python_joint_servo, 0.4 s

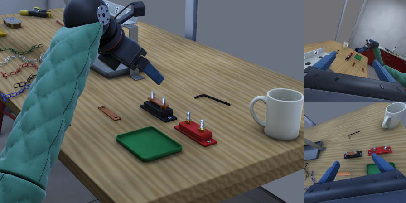R joints 19 63 10 129 -109 84 28, 652 -453 147, 69 24 -68, 20 -97 -14, 98. L joints 107 62 -92 134 -76 8 10, 601 42 302, 31 -95 -7, -93 -31 17, 110. Torso joints 444. Camera 156 -1396 510, 45 81 -38, 88 -48 0
right.servo_j([0.334, 1.101, 0.170, 2.260, -1.899, 1.472, 0.482])
right.gripper.move(0.098)
left.servo_j([1.876, 1.083, -1.612, 2.337, -1.318, 0.135, 0.172])
left.gripper.move(0.110)
torso.move(0.444)

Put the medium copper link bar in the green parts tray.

right.servo_j([0.600, 1.093, -0.213, 2.260, -2.054, 1.572, 0.660])
right.gripper.move(0.090)
left.servo_j([1.878, 1.083, -1.611, 2.336, -1.317, 0.136, 0.173])
torso.move(0.443)
